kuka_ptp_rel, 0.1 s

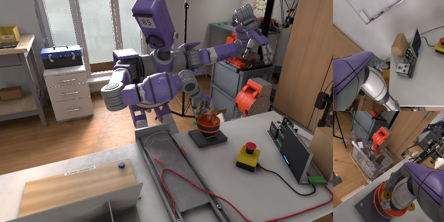R joints 124 29 -79 105 112 -69 -33, 424 44 136, 0 0 -100, -30 95 0, 21, tips 14 28 125, 24 63 126, 6 64 126, -10 40 66. L joints 153 82 -63 119 89 -115 51, 380 372 335, 0 0 -100, -94 -34 0, 96, tips 15 12 123, 21 -106 124, 4 -106 125, -13 -107 122. Torso joints 296. Base. Camera 1212 -469 688, -79 35 -50, 41 91 -1

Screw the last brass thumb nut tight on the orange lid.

R: PTP_REL {A1 1.94, A2 1.40, A3 -2.01, A4 4.31, A5 -7.42, A6 2.70, A7 15.10}
R: GRIP(4.1)
R: SET_thumb({thumb_x 0.5, thumb_y 3.6, thumb_z -1.3})
R: SET_index({index_x -0.4, index_y -1.9, index_z -0.7})
R: SET_middle({middle_x 0.0, middle_y -2.1, middle_z -1.1})
R: SET_ring({ring_x 0.0, ring_y 0.0, ring_z -2.2})
